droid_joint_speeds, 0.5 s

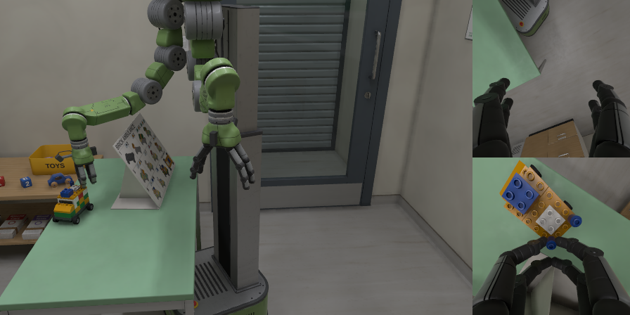R joints -19 -2 37 52 145 108 -114, 472 -60 832, -3 -1 -100, 15 -99 1, 9, tips 19 -12 146, 18 13 146, -18 5 144, -18 -5 144. L joints 75 -27 83 62 73 -163 -50, 179 555 1066, 0 0 -100, -65 76 0, 126, tips 18 74 147, 18 -74 147, -18 -74 147, -18 74 147. Torso joints 834. Base. Camera 533 1385 1507, -39 -83 -40, -90 43 0

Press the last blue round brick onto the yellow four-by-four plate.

[0.00, -0.01, 0.02, 0.02, -0.01, 0.01, -0.01, 0.87, 0.000, -0.031, 0.010, 0.002, 0.041, 0.015, 0.000, 0.029, 0.012, 0.000, -0.030, 0.011, 0.00, 0.00, 0.00, 0.00, 0.00, 0.00, 0.00, 0.00, 0.000, 0.000, 0.000, 0.000, 0.000, 0.000, 0.000, 0.000, 0.000, 0.000, 0.000, 0.000, 0.000, 0.000, 0.000, 0.000]
